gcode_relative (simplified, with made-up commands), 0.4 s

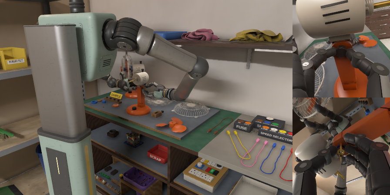R 541 -87 951, 23 97 0, -48 11 -87, 13, tips 0 -16 144, 23 14 146, 0 14 146, -23 14 146. L 551 -9 957, -18 -98 2, -95 17 -26, 14, tips 0 17 144, 23 -87 142, 0 -15 146, -23 -87 142. Base. Camera -755 -717 1369, 85 42 -31, 43 -90 -2

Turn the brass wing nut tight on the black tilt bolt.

T1 G91 G1 X1.1 Y3.8 Z-0.2 A0.0 B0.0 C0.0 S6.4
T1 M100 (thumb) 0.0 3.8 0.0
T1 M100 (index) 0.0 -4.0 0.1
T1 M100 (middle) 0.0 -4.8 -0.3
T1 M100 (ring) 0.0 -4.6 -0.2
T2 G91 G1 X0.0 Y0.0 Z0.0 A0.0 B0.0 C0.0 S0.0
